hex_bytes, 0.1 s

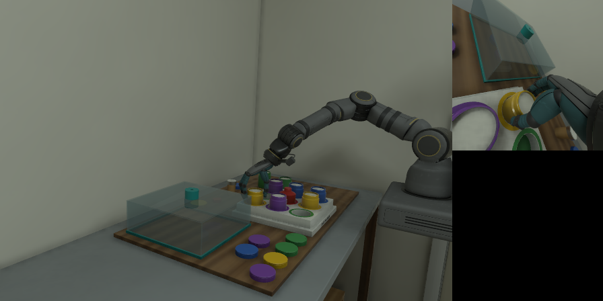R 105 333 1066, 1 100 1, -100 1 -1, 47, tips 14 7 105, 17 66 105, 4 67 105. Base. Camera 420, 1 18 98, 100 -4 0

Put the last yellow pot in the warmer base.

8007FF80780080080094F7FF7A68008008348007FE827800800800800
